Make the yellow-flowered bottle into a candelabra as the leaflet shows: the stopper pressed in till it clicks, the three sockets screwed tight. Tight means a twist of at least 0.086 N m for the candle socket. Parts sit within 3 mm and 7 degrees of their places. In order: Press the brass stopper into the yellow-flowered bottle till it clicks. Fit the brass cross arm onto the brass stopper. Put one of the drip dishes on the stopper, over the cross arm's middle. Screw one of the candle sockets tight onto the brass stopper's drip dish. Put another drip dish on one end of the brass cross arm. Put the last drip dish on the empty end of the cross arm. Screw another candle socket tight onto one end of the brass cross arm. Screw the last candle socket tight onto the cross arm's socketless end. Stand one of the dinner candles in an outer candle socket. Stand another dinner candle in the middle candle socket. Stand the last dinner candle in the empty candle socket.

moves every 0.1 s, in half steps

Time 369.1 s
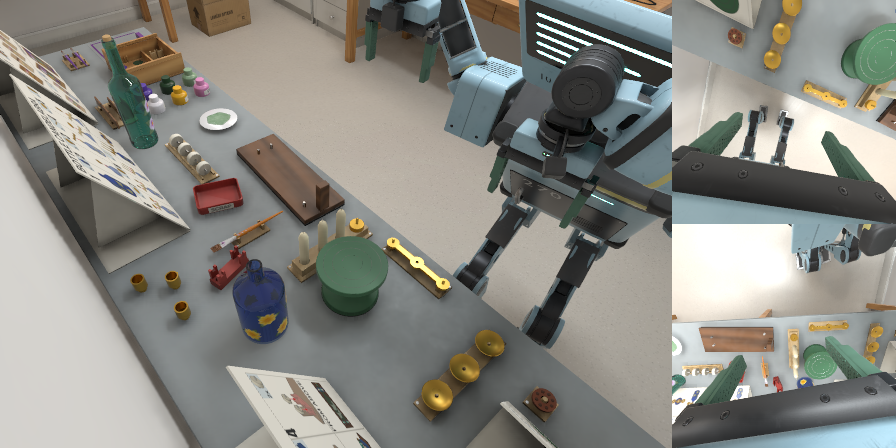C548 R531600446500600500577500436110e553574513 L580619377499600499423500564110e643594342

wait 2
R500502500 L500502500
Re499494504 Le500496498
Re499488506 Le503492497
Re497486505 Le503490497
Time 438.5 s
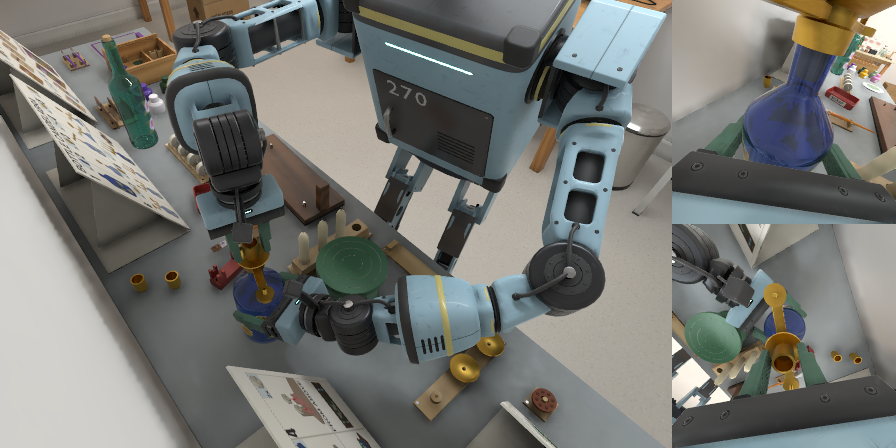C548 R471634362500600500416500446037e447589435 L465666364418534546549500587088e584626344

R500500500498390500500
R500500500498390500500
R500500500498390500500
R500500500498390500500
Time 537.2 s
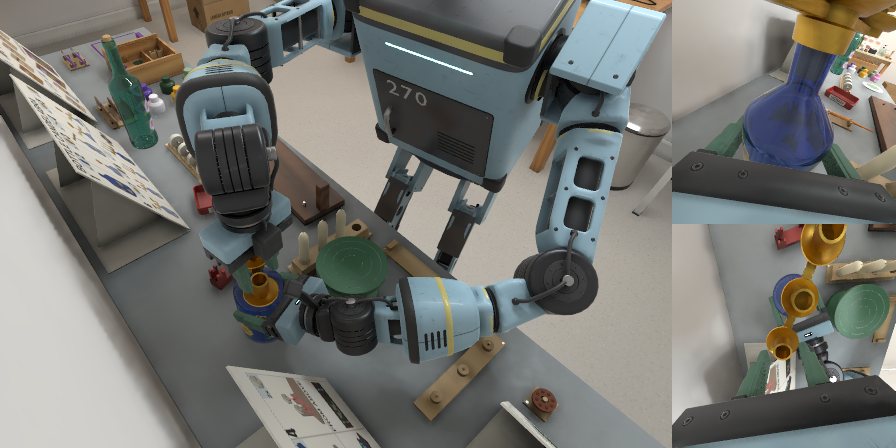C548 R476624346500600500562500578041e464580421 L465667364418534546550500587088e586633348

R512448552500484500500
R517476574500478500500
R521498590500474500500
R524520596500472500500
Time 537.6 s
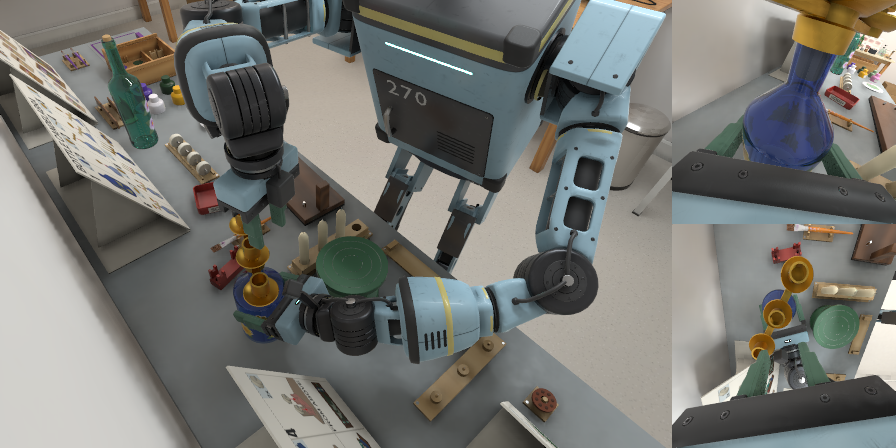C548 R480617360499600499549501587041e451578431 L465667364418534546550500587088e586633348

R522546594500472498500
R520564585502474499500
R518576577502478500500
R518584570502480500500
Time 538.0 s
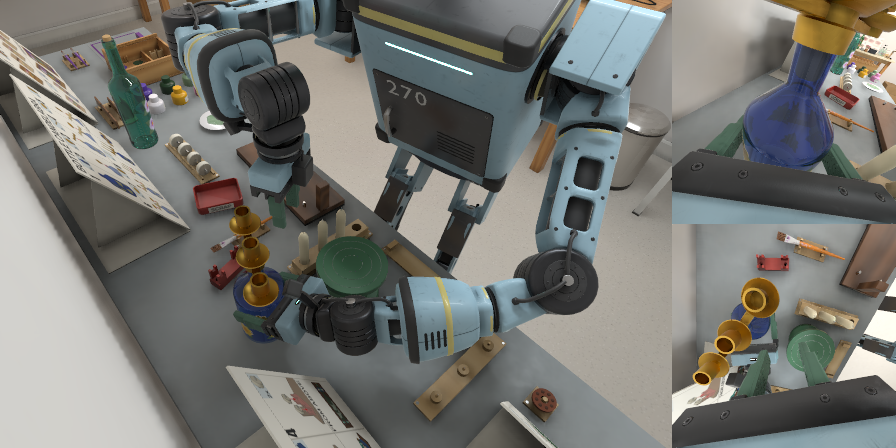C548 R484630379499600499532501595041e440586443 L465667364418534546550500587088e586633348

R517586566502480499500
R516584562500482498500
R514582553500484500500
R510578544500486500500
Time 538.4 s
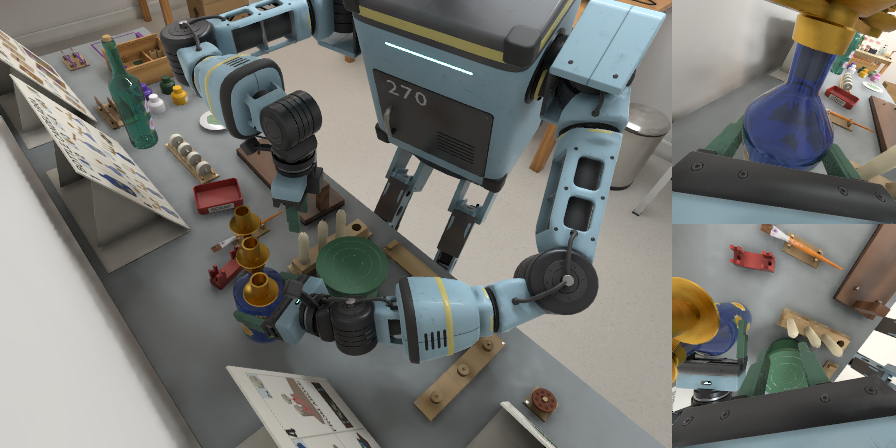C548 R487648393500600500519500598041e436597451 L465667364418534546550500587088e586633348

R506562524
R502544509
R502524500
R500508500
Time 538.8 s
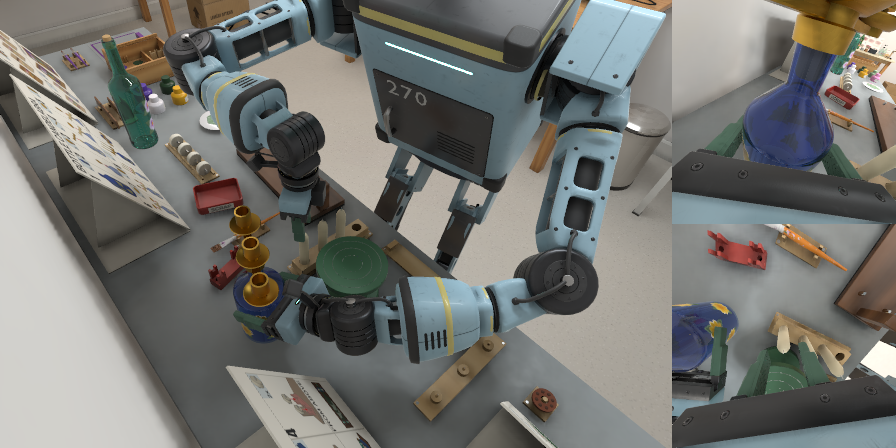C548 R488658396500600500515500599041e435602453 L465667364418534546549500587088e586632348

hold
hold
hold
R500514498500500500496
R503532497
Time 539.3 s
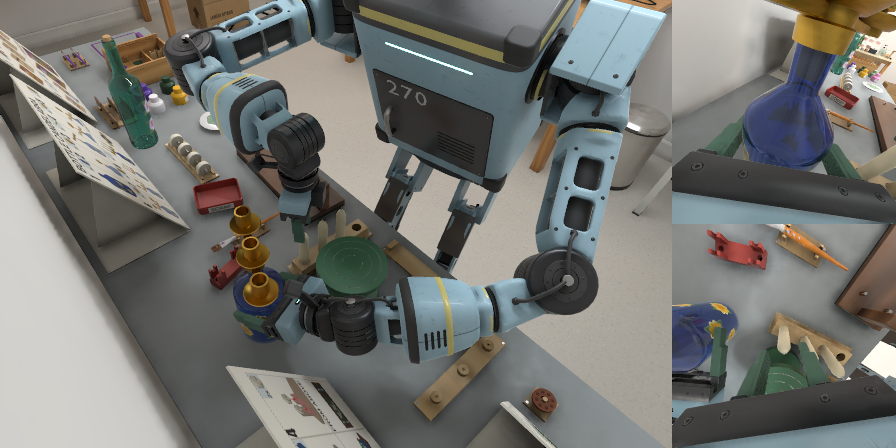C548 R488659396500600499515500599037e435603453 L465667364418534546549500587088e586632348

R502546499e505514497
R500550500500500502500e507520498
R500546500e506522499
R500536500
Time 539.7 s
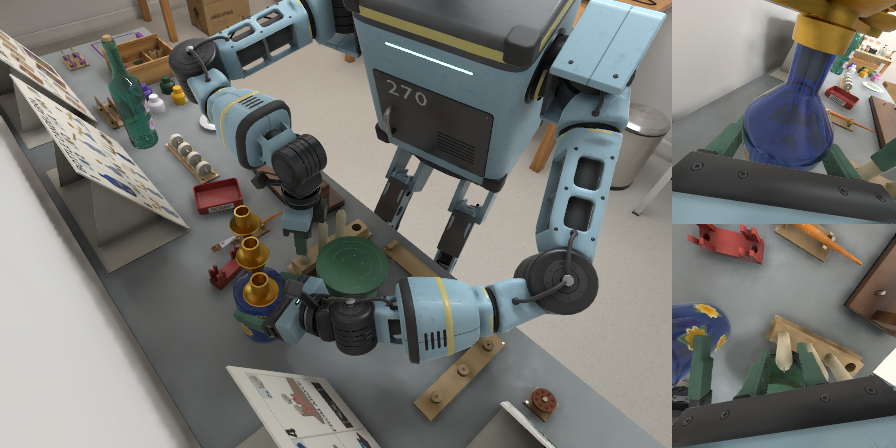C548 R489670395500600500515500599037e437607452 L465667364418534546549500587088e586632348

R498518500500500500500
hold
R500500500
hold
R500500500500500500464
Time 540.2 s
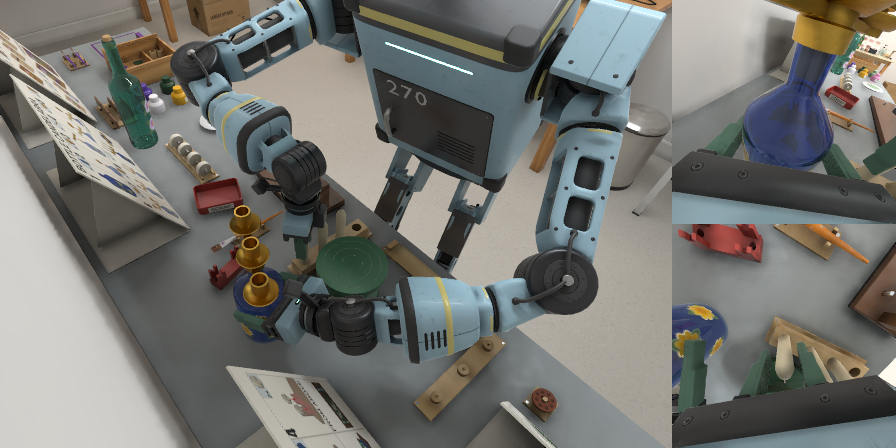C548 R489672395500600500515500599037e437608453 L465667364418534546549500587088e586632348

hold
hold
hold
R500498500
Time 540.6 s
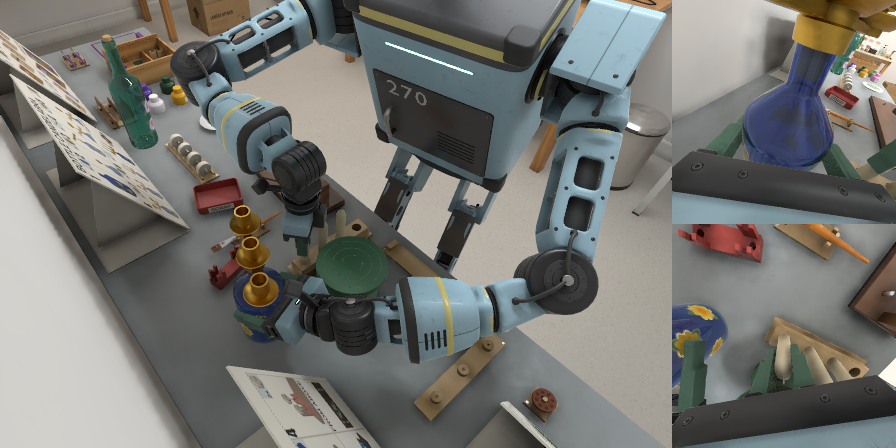C548 R489672395500600500515500599020e437608453 L465667364418534546549500587088e586632348

R500484500
R500464500
R500436498500498500500
R499414496500496498500
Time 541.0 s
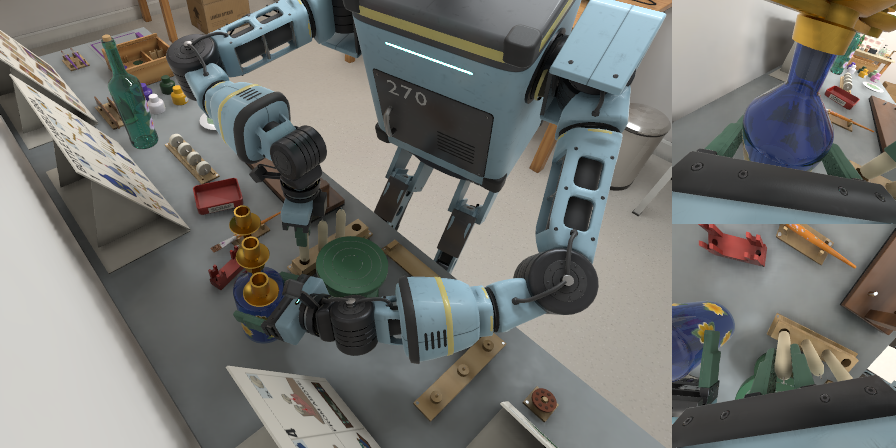C548 R489662395500600499514501599020e436605452 L465667364418534546549500587088e586632348

R498400485500482498500
R492398473500468500500
R489402460500454500500
R489406454500444500500e513442472
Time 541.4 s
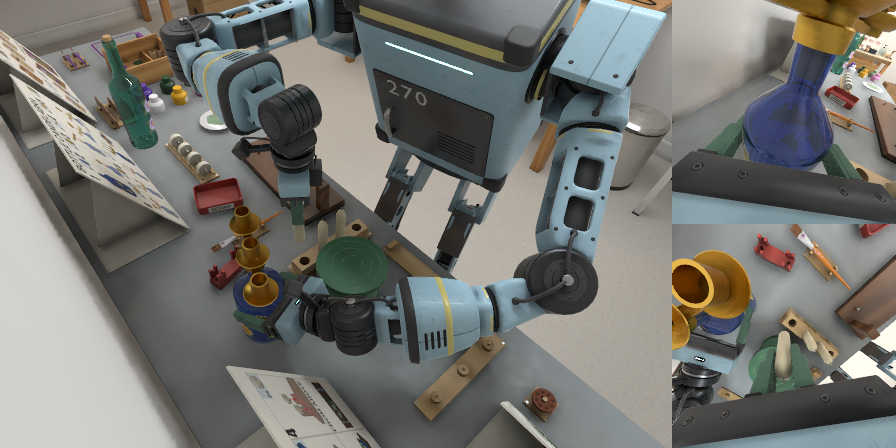C548 R487640389500600500487500599020e436594449 L465667364418534546549500587088e586632348

R487414452500438500500
R485420451498438500500
R485424451498438500500
R483426451498436500500
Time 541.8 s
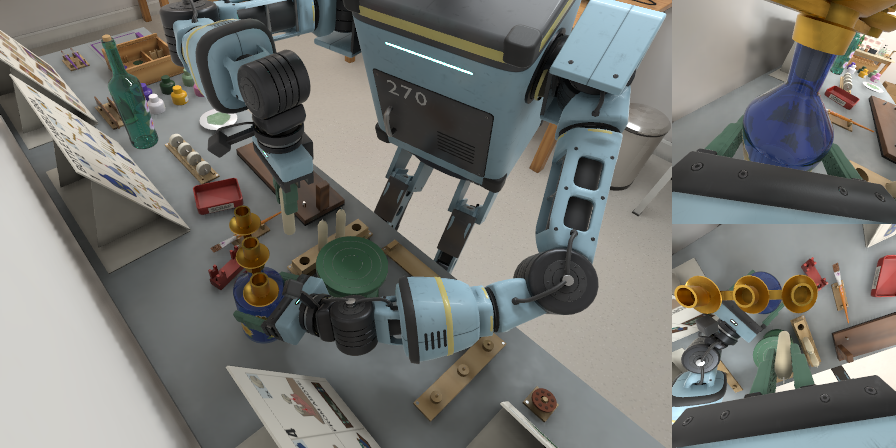C548 R484622378500600500443500582020e441583442 L465667364418534546549500587088e586633348

R485432451500436500500e527452474
R486436449498438500500e531440475
R486444449498438500500
R485452451498438500500e535462474
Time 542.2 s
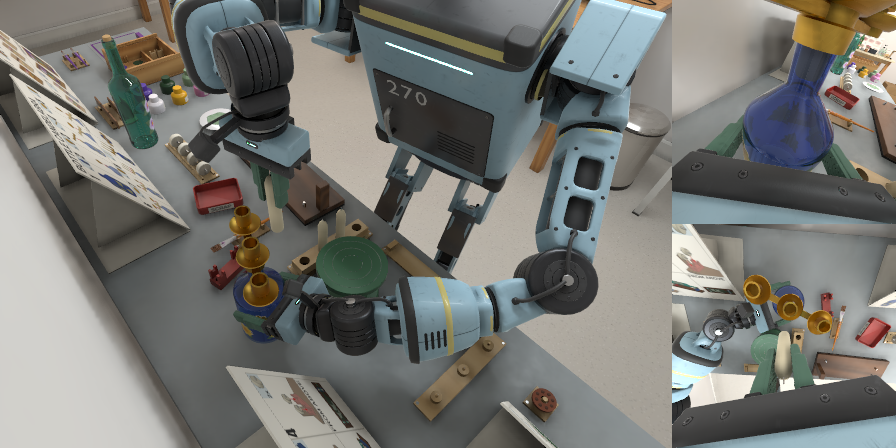C548 R480609367500600501412500548020e447573436 L465667364418534546549500587088e585632348

R485462451498436500500e537464474
R483468451498436501500e540474471
R485484451498438501500e541488467
R485492451498438500500e543496467
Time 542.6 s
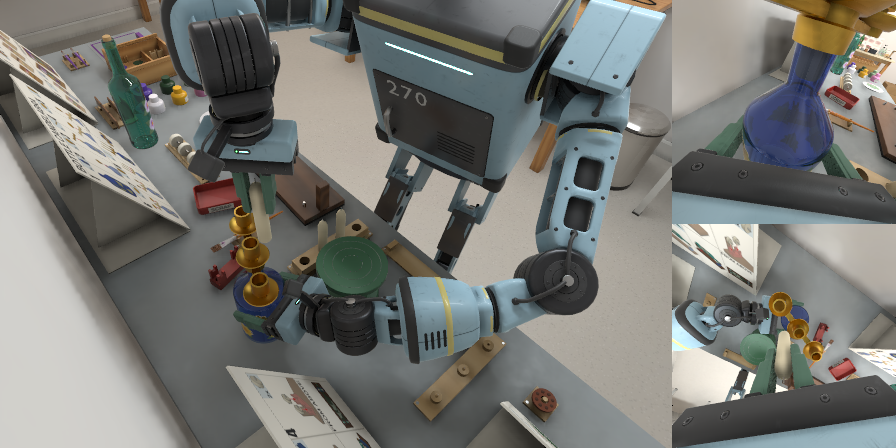C548 R477604356500600501400500502020e456567430 L465667364418534546549500587088e586633348

R485504453498440500500
R488514458498448500500
R492528473498466501500
R497532489498486501500
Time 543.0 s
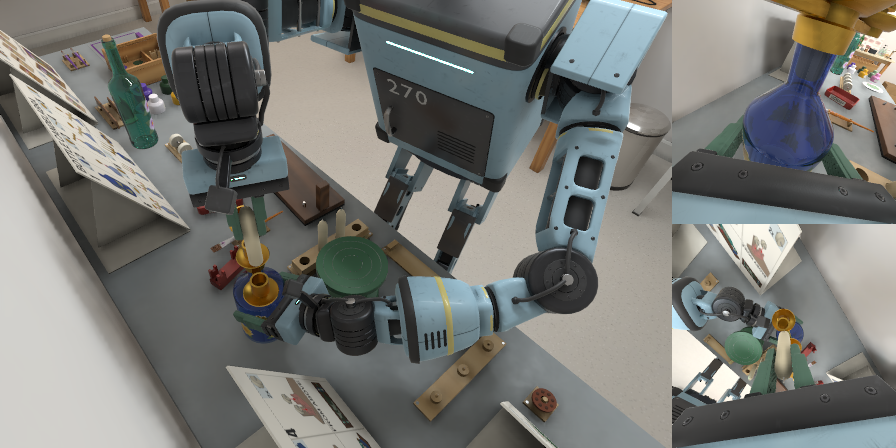C548 R475607349500600500404500471020e464569424 L465667364418534546550500587088e585632349

R498522500
hold
hold
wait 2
R500500498
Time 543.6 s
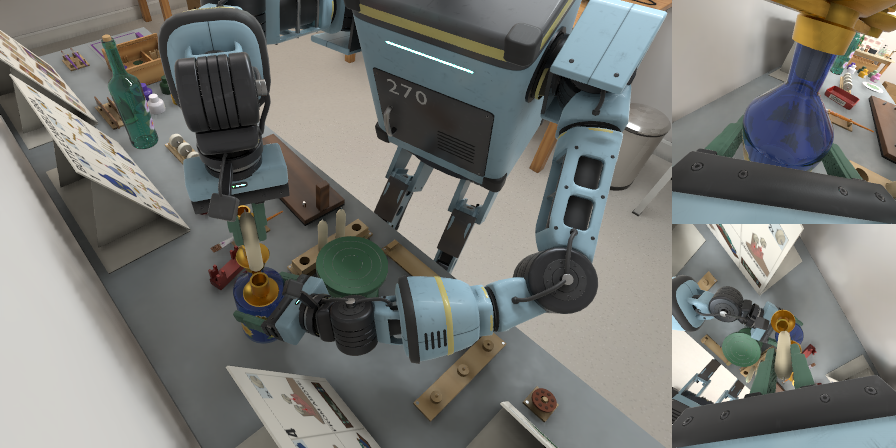C548 R475609349500600500404500471020e463570424 L465667364418534546550500587088e585632349

R502502492
R504502491
R505502489
R503502488
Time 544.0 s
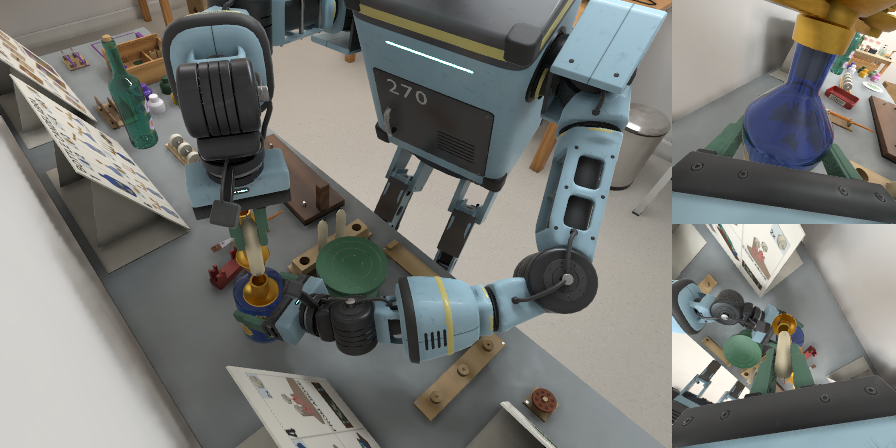C548 R476609347500600500404500471020e466570422 L465667364418534546550500587088e585632349

R500502490
R502502490
R502504492
R501506494
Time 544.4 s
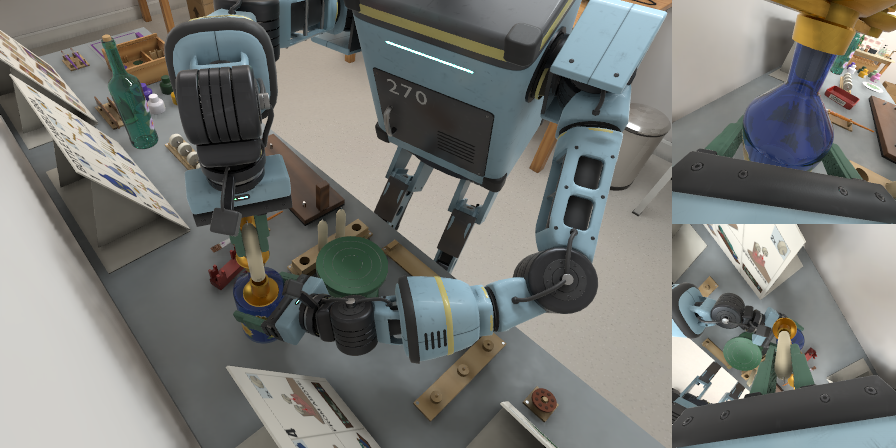C548 R476610345500600500404500471020e469571420 L465667364418534546550500587088e585632349

R500508498
R500510500
R498510501
R500510500
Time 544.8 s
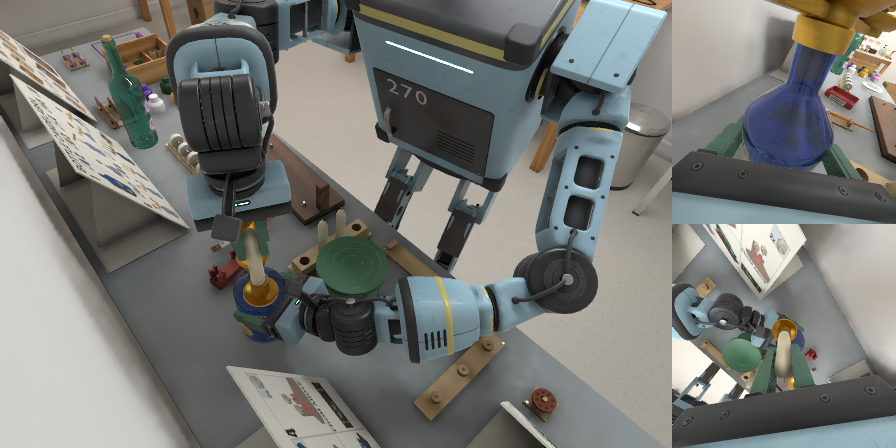C548 R476612345500600500404500471020e468572420 L465667364418534546550500587088e585632349

R500510500
R500512500
R500512500
R500512498
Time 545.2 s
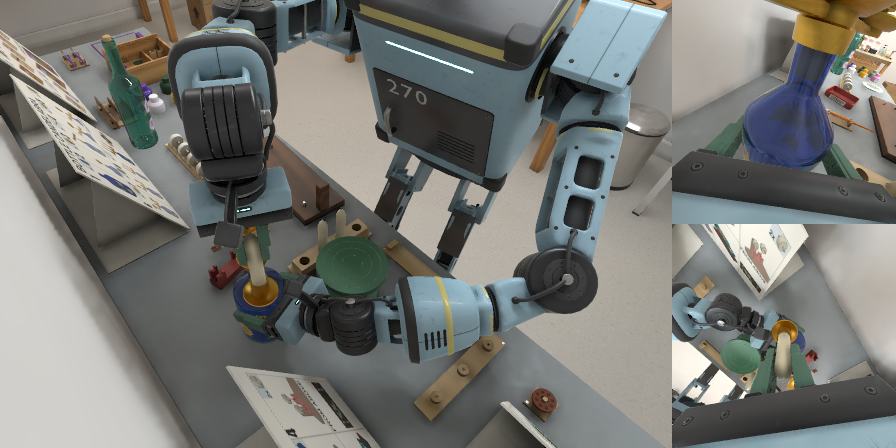C548 R476615345500600500404500471020e467573421 L465667364418534546550500587088e585632349

R500510500
R500510500
R500510500
hold
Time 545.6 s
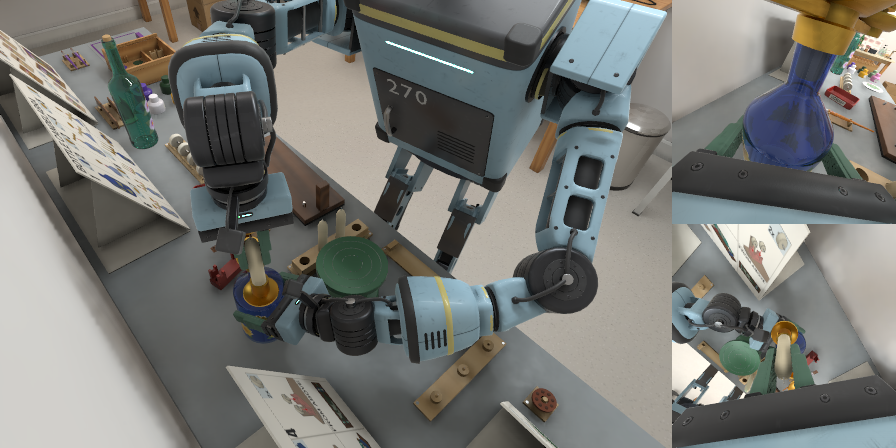C548 R476617345500600500404500471020e467574421 L465667364418534546550500587088e585632349

R500502500
hold
hold
R500500498500500500517
hold
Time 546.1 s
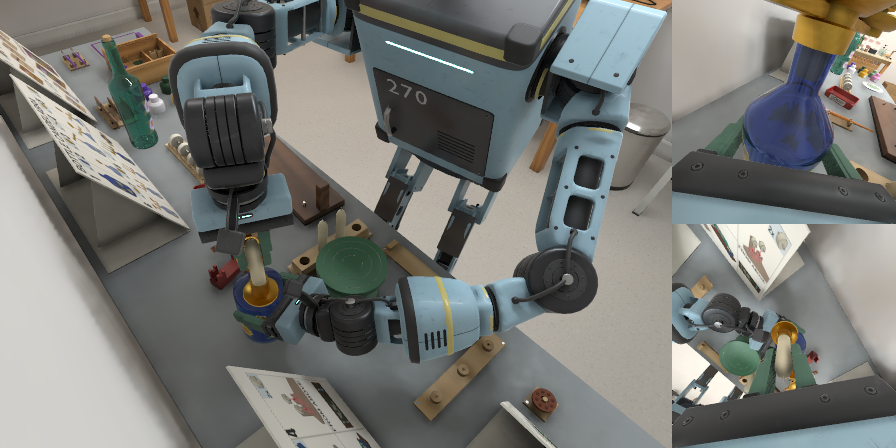C548 R476617345500600500404500471029e467574421 L465667364418534546549500587088e585632349

R500500500
hold
R500494500
R500480500
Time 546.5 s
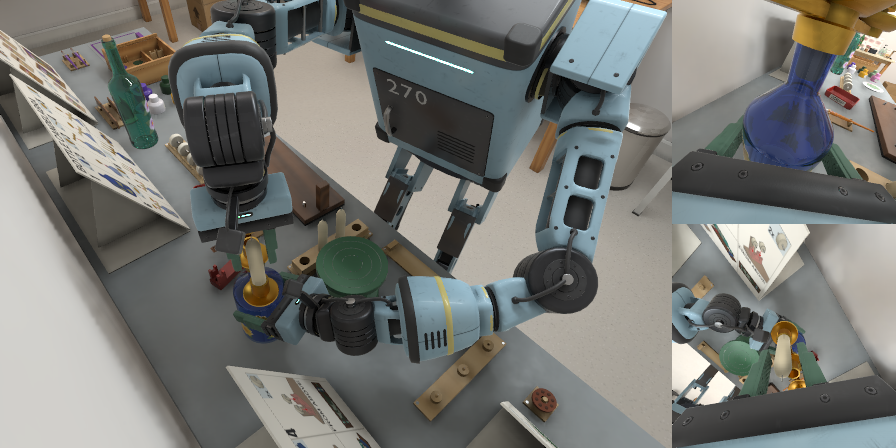C548 R476616345500600500404500471037e467574421 L465667364418534546549500587088e585632349

R500460500
R500434500
R501414502
R505402512
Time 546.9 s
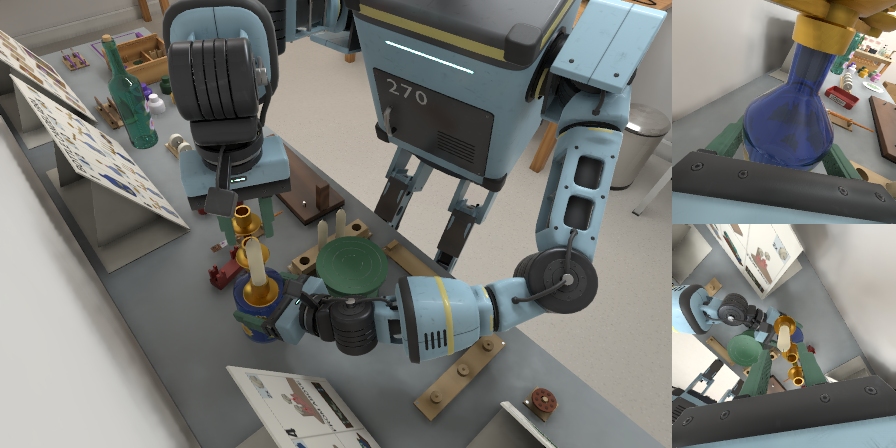C548 R476600345500600500404500471037e471567420 L465667364418534546549500587088e585632349

R509412521500502500500
R512452534500504500500
R516490545500506500500e441484537
R516508551500506498500e437490540
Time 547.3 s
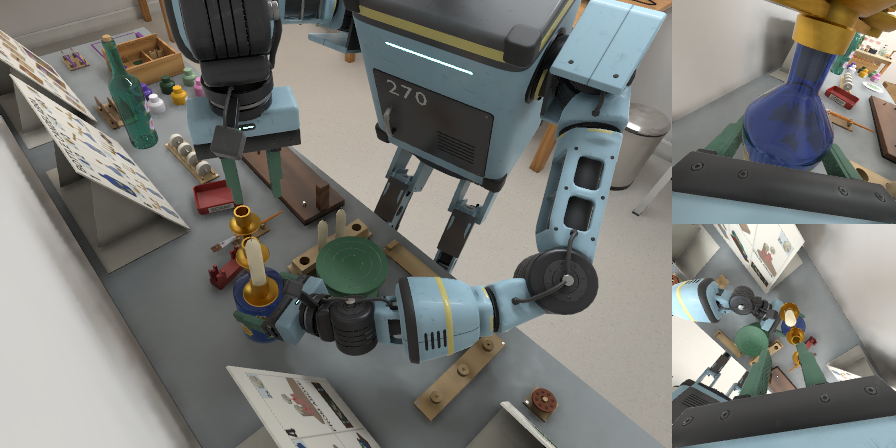C548 R479592353499600499404499474037e467560425 L465667364418534546549500587088e586632348

R521526559502508499500
R525550564500510500500
R526572568500508500500
R525580568502508499500
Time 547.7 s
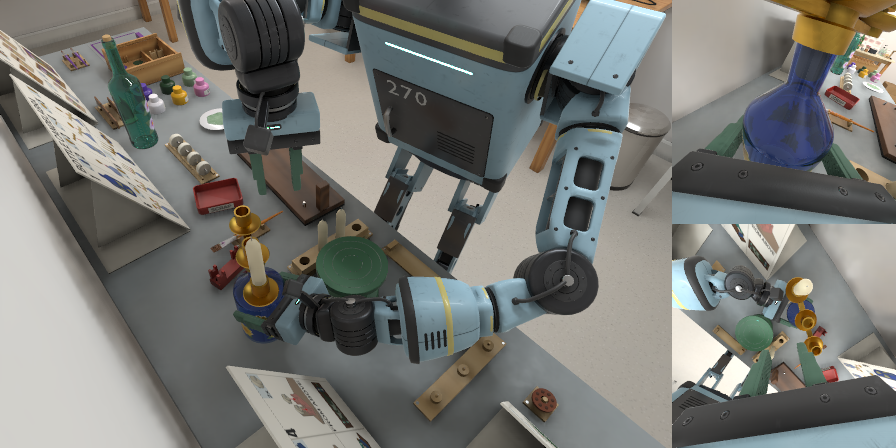C548 R484604367499600499402499480037e452564435 L465667364418534546549500587088e586633348

R525582566502510499500
R525584564500510498500
R525584564500508500500
R524584563502508500500
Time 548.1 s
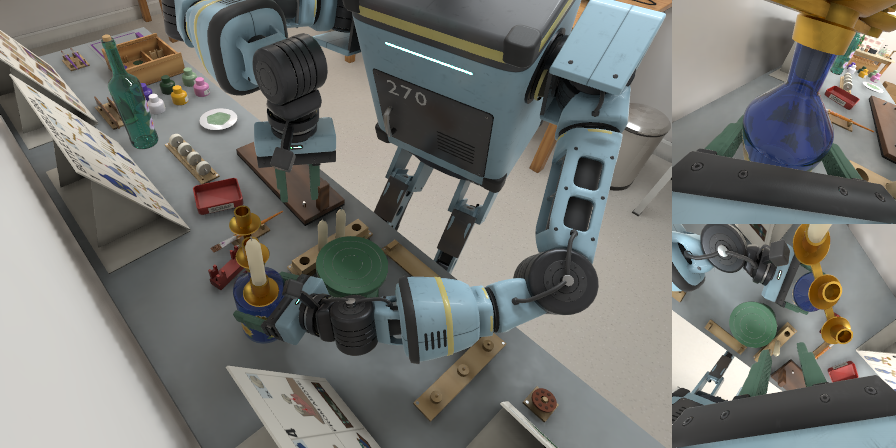C548 R490622382499600499401499486037e443572442 L465667364418534546549500587088e586633348

R524582563502508500500
R524584563500508498500
R524582562500508498500
R523582559502508500500
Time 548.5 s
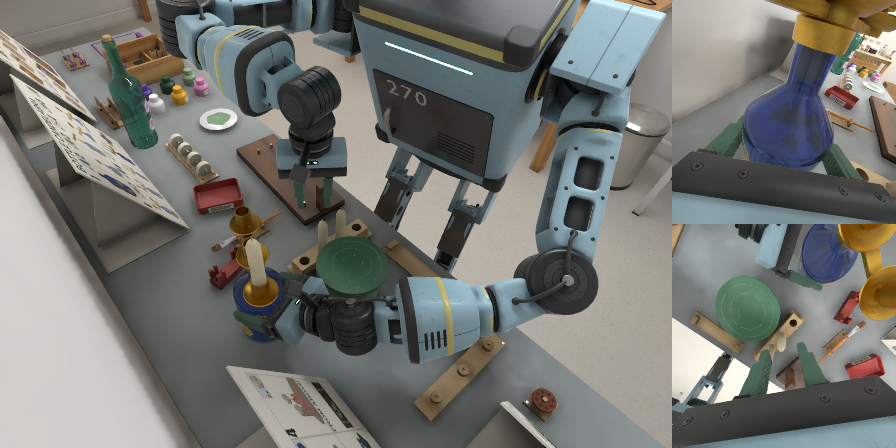C548 R495640395500600500400500492037e438581447 L465667364418534546549500587088e586633348

R520580554502506500500
R518578546500506500500
R511566530
R505550514
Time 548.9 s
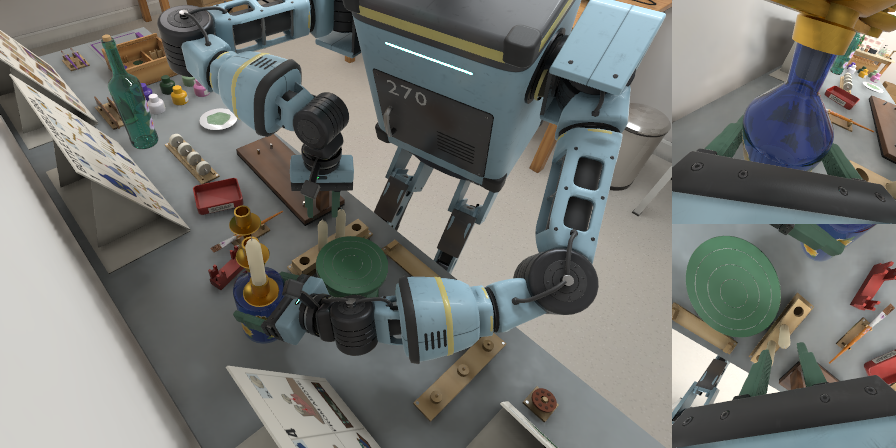C548 R498655404500600500400500496037e436590449 L465667364418534546549500587088e586633348

R501530502
R500512500
hold
R500500500
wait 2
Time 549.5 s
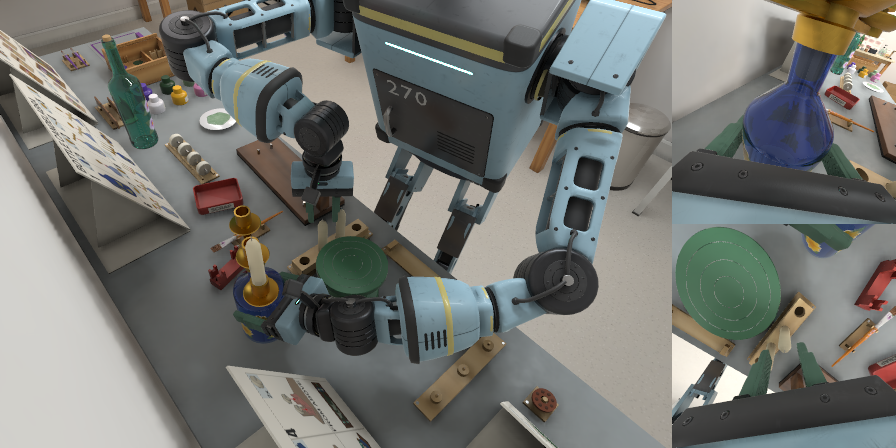C548 R498658404500600500400500496037e436593449 L465667364418534546549500587088e586632348

R500516502
R498532501
R498544501
R500550502
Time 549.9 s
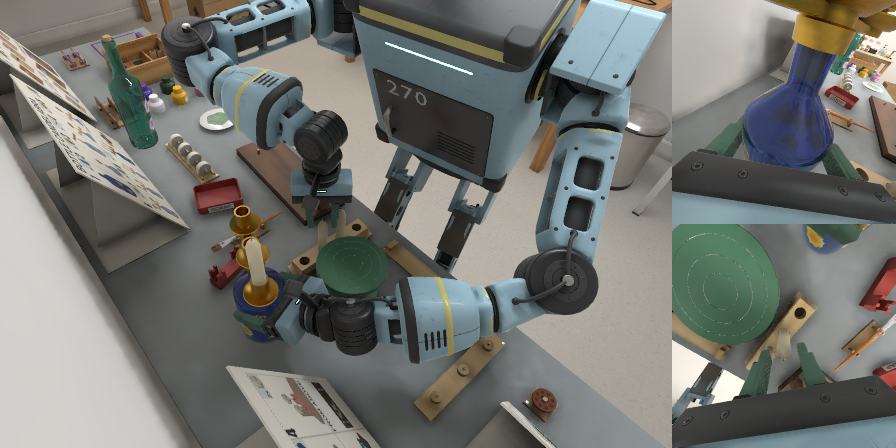C548 R498664404500600500400500496037e436596450 L465667364418534546549500587088e586632348

R500548502
R500538500
R500520500
R500506500
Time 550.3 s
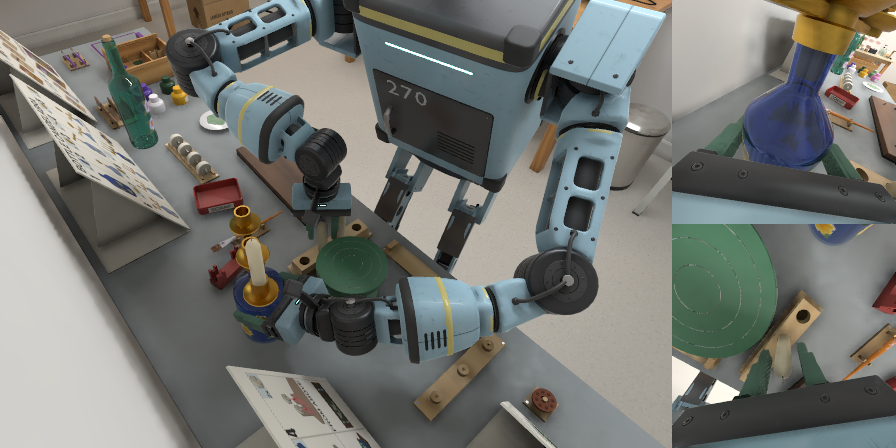C548 R498672404500600500400500496037e437601450 L465667364418534546549500587088e586632348

hold
hold
R500500500500500500464
hold
hold
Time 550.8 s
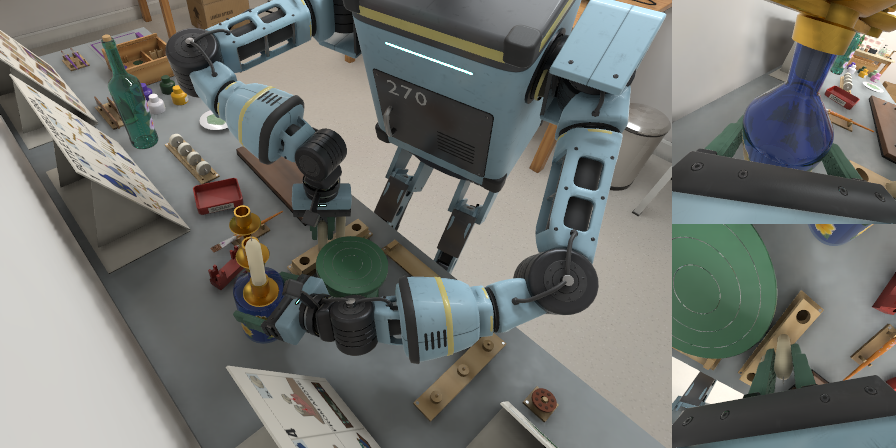C548 R498672404500600500400500496020e437601450 L465667364418534546549500587088e586632348

hold
R500492500
R500476500
R500454500
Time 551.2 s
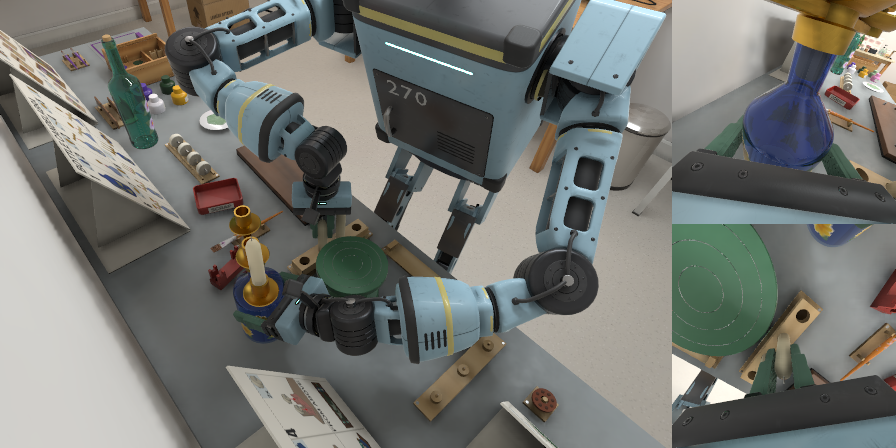C548 R498670404500600500400500496020e437600450 L465667364418534546549500587088e586632348

R499432498
R496416493e496446499
R490406483500496500500
R480406470500494500500
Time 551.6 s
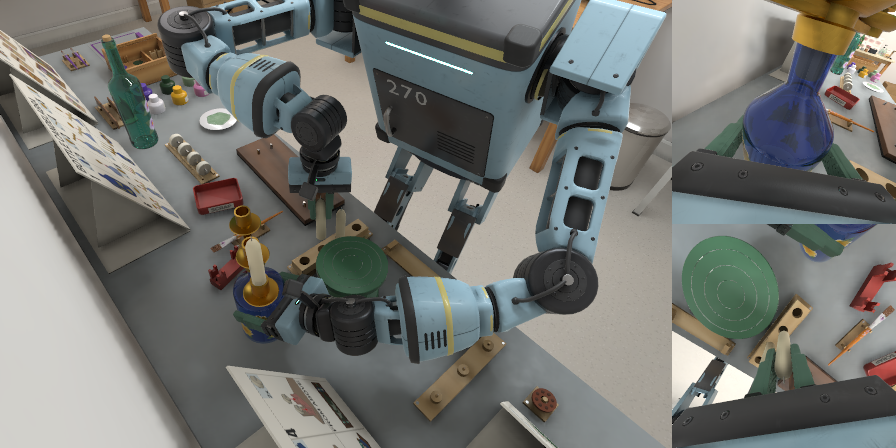C548 R496652402500600499400500495020e436589450 L465667364418534546549500587088e585632348

R471414460502492499500
R464418452502490499500
R461420449500490500500
R461422447498490501500
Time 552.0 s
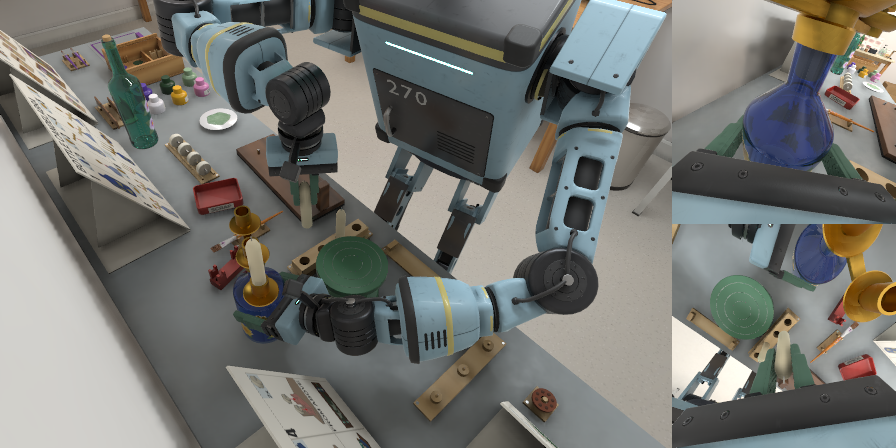C548 R489634393500600500401500488020e436580449 L465667364418534546549500587088e586632348

R461424447498490500500
R461424447500490500500
R460424447500490500500
R458424444500488500500
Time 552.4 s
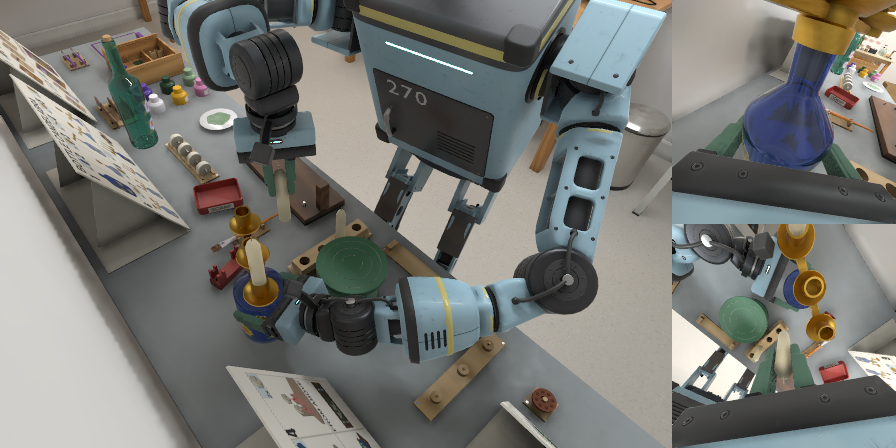C548 R481617381500600500402500480020e440573446 L465667364418534546549500587088e586632348

R458428444500488500500
R458446444498488501500
R458476444498490501500
R467504457500492502500
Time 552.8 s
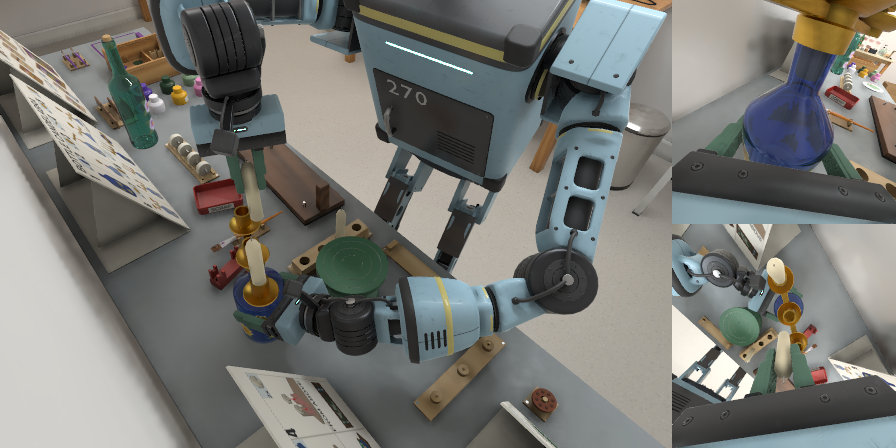C548 R472606369500600500404500472020e446568440 L465667364418534546549500587088e585632348

R482524479
R495526495
hold
hold
